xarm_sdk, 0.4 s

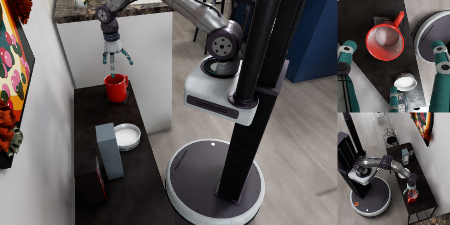R 501 59 185, 0 0 -100, -100 7 0, 119, tips 0 -69 123, 59 34 123, -59 34 123. Camera -130 755 728, 35 -66 -67, -88 -47 0
arm.set_servo_cartesian([500.9, 58.7, 184.7, 179.9, -0.1, -94.3])
arm.set_gripper_position(850)
arm.move_thumb(0.0, -68.7, 122.9)
arm.move_index(59.3, 34.2, 123.4)
arm.move_middle(-59.1, 34.1, 123.4)

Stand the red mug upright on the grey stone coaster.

finish()
